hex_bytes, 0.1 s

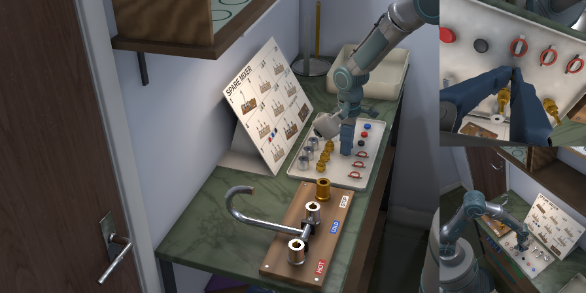R 320 902 1313, 0 100 0, -40 0 -92, 4. Base. Camera 924, -4 55 84, 100 8 0

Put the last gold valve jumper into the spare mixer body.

7FC85A7B5800800800FFF800800800
